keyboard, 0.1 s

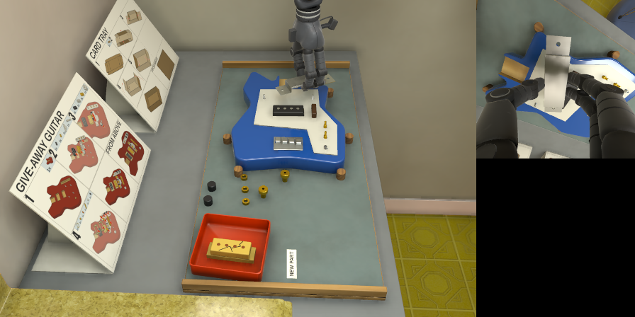R 149 779 1187, 1 100 -1, 34 -1 -94, 36, tips 0 -30 176, 15 29 178, -15 29 178. Base. Camera 911, -3 67 74, 100 5 0

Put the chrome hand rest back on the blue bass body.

> a8 w2 e4 x15
